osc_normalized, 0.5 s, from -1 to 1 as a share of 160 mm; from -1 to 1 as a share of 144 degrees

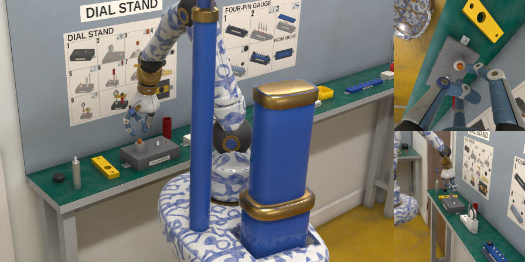R 429 113 108, 16 7 -98, 96 23 18, 33, tips 0 28 102, 20 12 146, -20 11 146. Base. Camera -1149 717 895, 81 -41 -42, -44 -90 2

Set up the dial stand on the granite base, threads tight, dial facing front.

[-0.001, 0.000, 0.031, 0.000, 0.000, 0.000, 0.56, 0.000, -0.069, 0.099, 0.000, 0.000, 0.000, 0.007, -0.004, 0.003, 0.000, 0.000, 0.000]
